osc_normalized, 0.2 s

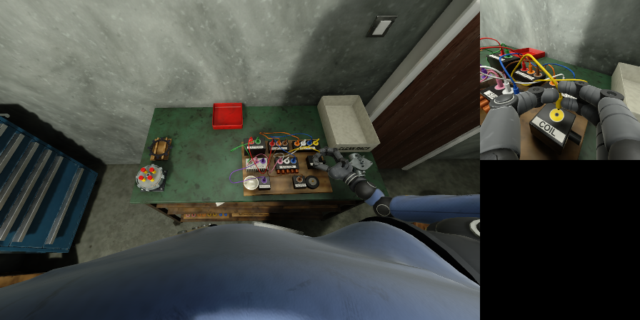R 584 -400 936, 84 48 -25, 50 -86 4, 0, tips 0 -13 158, 15 5 160, -15 12 160. Base. Head 0 62. Camera 118 -10 1738, 47 1 -88, 0 -100 -1

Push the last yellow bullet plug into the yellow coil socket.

[0.002, 0.001, -0.009, 0.002, -0.004, 0.005, 1.00, 0.000, -0.023, 0.014, 0.000, 0.022, 0.016, 0.000, 0.025, 0.013, 0.000, 0.000, 0.000, 0.000, 0.000]
